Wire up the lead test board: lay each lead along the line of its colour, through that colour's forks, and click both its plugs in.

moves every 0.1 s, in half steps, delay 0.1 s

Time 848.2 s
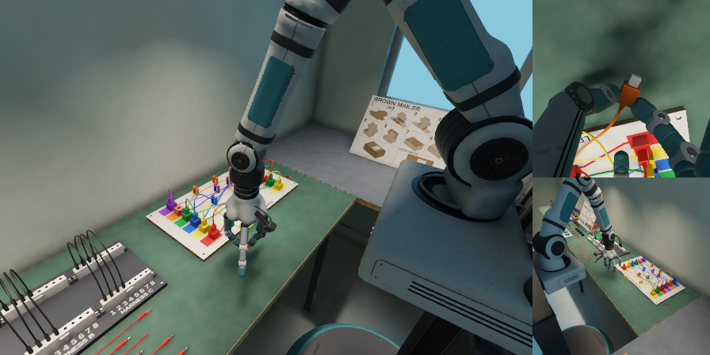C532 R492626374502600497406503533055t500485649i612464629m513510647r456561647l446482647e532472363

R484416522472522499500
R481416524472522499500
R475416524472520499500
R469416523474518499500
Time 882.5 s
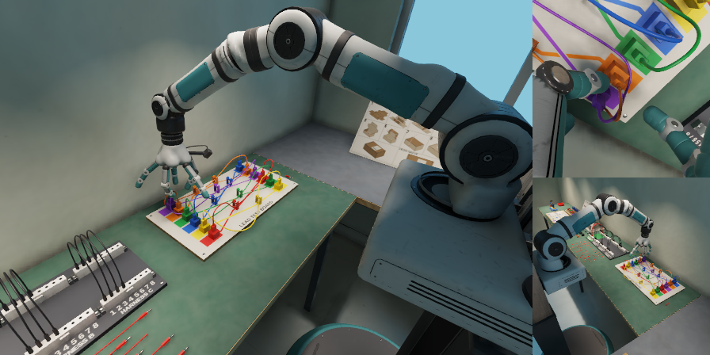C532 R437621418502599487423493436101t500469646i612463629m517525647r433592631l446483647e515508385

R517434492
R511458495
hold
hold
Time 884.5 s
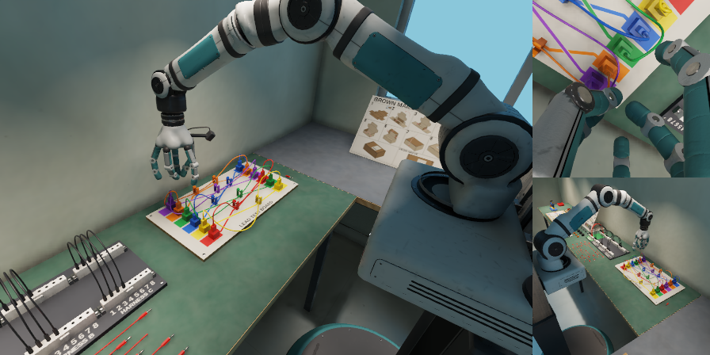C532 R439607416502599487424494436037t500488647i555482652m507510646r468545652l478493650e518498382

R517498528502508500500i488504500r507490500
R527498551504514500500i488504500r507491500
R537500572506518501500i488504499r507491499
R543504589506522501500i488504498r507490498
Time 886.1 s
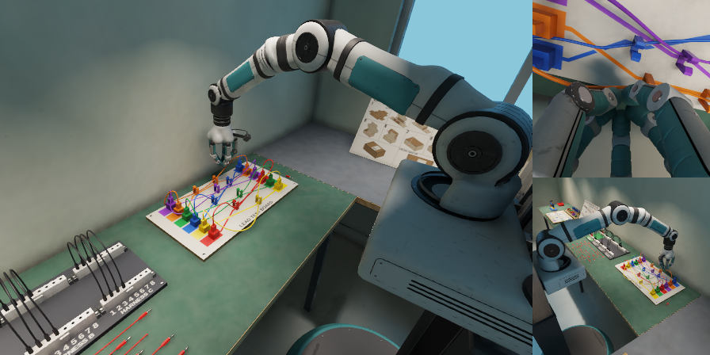C532 R465626471500600499403500474008t500488647i513496648m507510646r492510647l487496648e528515407

hold
hold
hold
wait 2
R500498496
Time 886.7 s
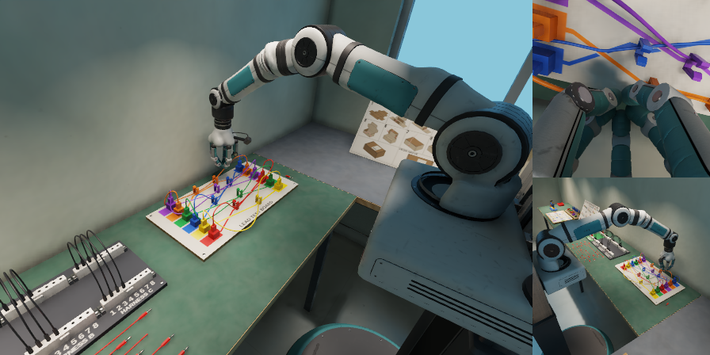C532 R465628471500600500403500474008t500488647i513496648m507510646r492510647l487496648e528517407

hold
hold
hold
R502508500
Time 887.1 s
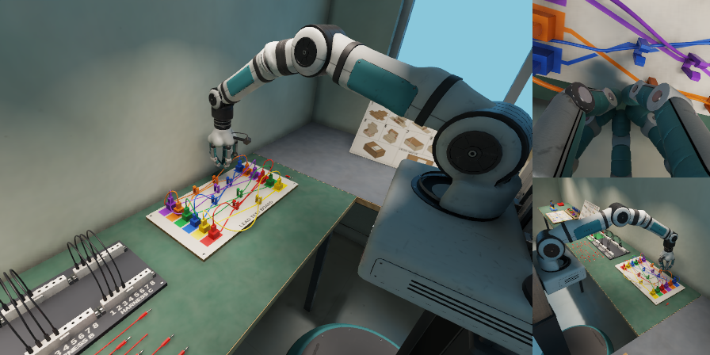C532 R465628471500600500403500474008t500488647i513496648m507510646r492510647l487496648e528517407

R502518498
R502522498
R502518500
R502518498
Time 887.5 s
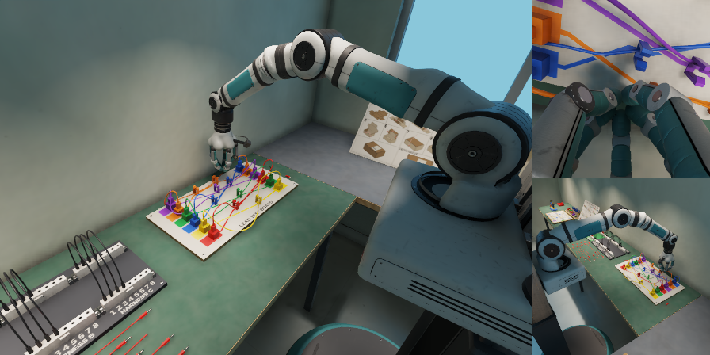C532 R465632471500600500403500474008t500488647i513496648m507510646r492510647l487496648e528519407

R502516498
R504510498
R508504497
hold
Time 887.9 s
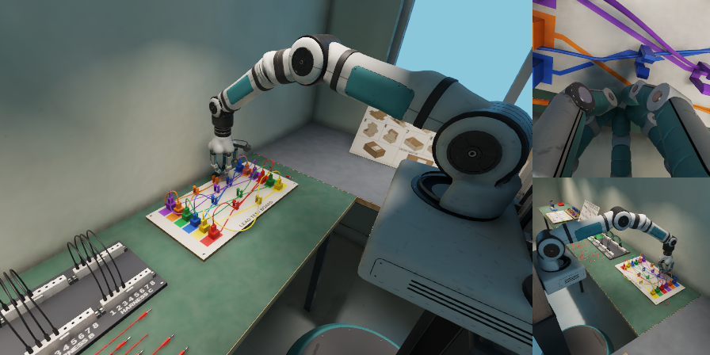C532 R465635471500600500403500474008t500488647i513496648m507510646r492510647l487496648e527522408

hold
hold
R504492498
R504486496
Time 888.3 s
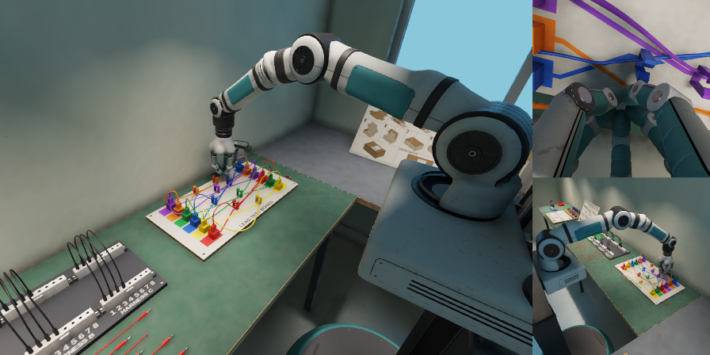C532 R466636471500600500403500474008t500488647i513496648m507510646r492510647l487496648e527521408

R504480496
R504476496
R504468496
R506458497
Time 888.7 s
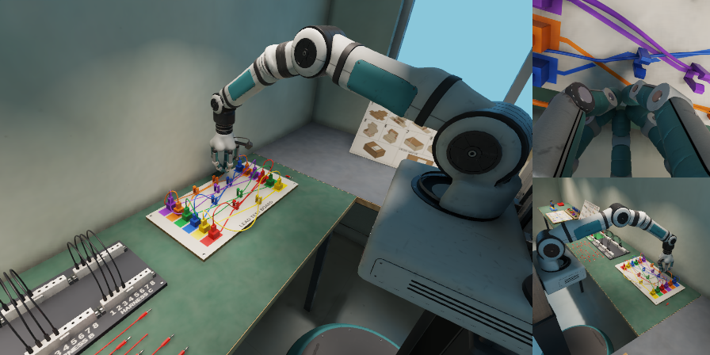C532 R466631470500600500403500474008t500488647i513496648m507510646r492510647l487496648e528517407

R506448497
R508438497
R514430497
R521432496
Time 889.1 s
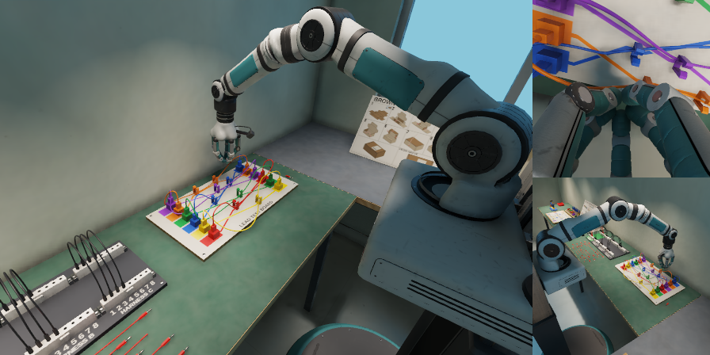C532 R468620470500600500403500474008t500488647i513496648m507510646r492510647l487496648e530509406

R516456498
hold
hold
hold
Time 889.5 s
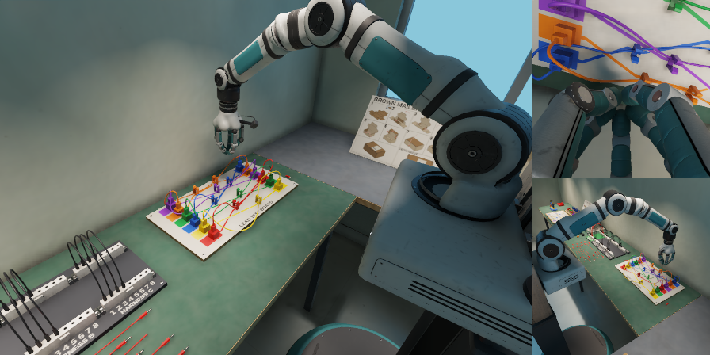C532 R470612469500600500403500474008t500488647i513496648m507510646r492510647l487496648e533502404

R526468497t500498500i524492507m501502500r499501500l475492507
R553440495t500494500i578475497m503504500r497504500l422475497
R577434498t500491500i594470482m505507500r495507500l406470482
R593446500t500490500m506509500r494509500l428477476
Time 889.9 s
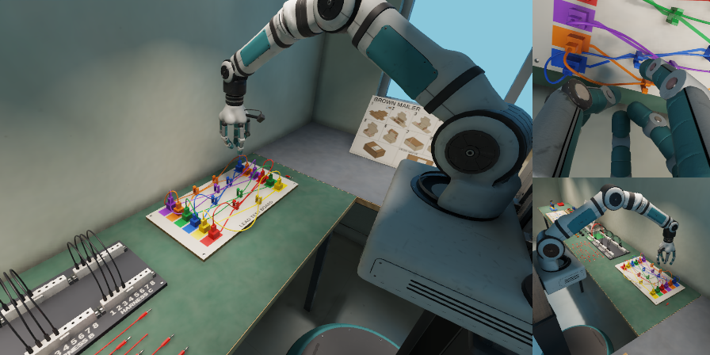C532 R477604469499600500403499474014t500484647i558481655m509512646r491512647l442481655e536494402

R604456501t500489500i534489480m507510500r493509500
R611466499t500489500i512496490m507510501r493510500l486495489
R613476500t500489500i506498494m507510501r493510500
R609482499t500489500m507510500r493510500
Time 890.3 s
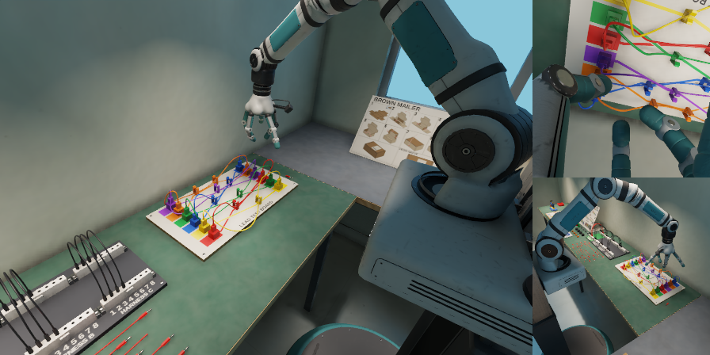C532 R500596469499600500403499474041t500471647i610465632m516523646r483523646l389464630e549480399

R595488500t500489500m507510500r493510500
R577492498t500489500m507510500r493510500
R553496497t500489500m507510500r493510500
R530498499t500489500m507509500r493509500
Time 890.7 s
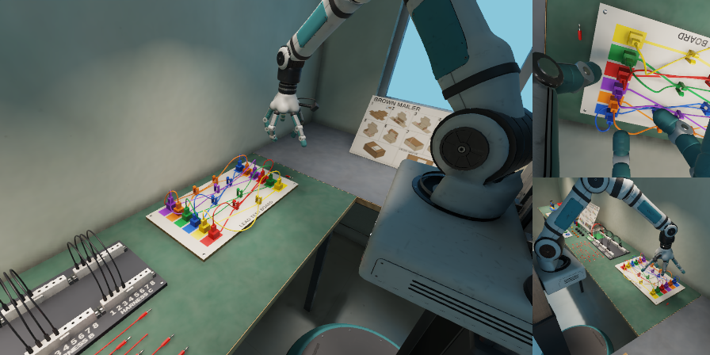C532 R519594469499600500403499474069t500457647i612464629m525534647r475534647l387463629e559472397

R514498499t500489500m507509500r493509500
Rt500490500m506508500r494508500
hold
hold
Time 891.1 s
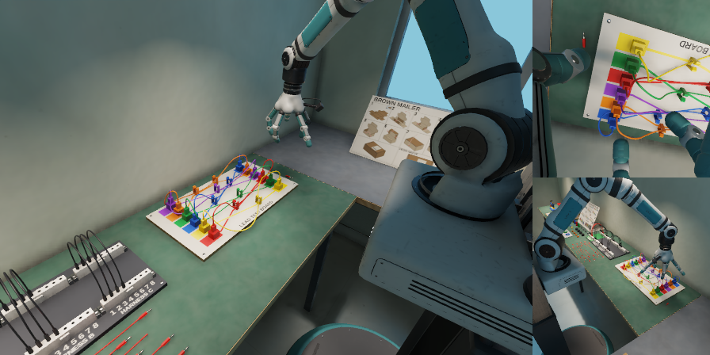C532 R522594469500600500403499474095t500444647i613464629m532545647r467545647l387463629e561471396

hold
hold
hold
hold
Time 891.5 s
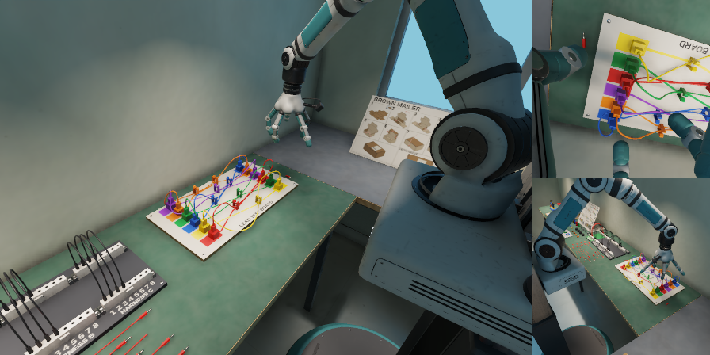C532 R522594469500600500403500474099t500442647i613464629m534546647r466546647l387463629e561471396

hold
hold
hold
hold
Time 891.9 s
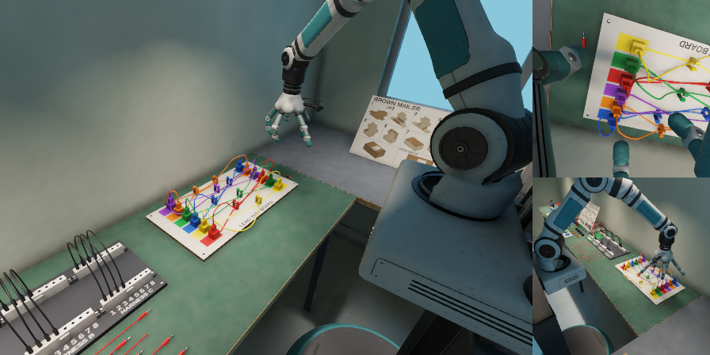C532 R522594469500600500403500474099t500442647i613464629m534546647r466546647l387463629e561471396

done
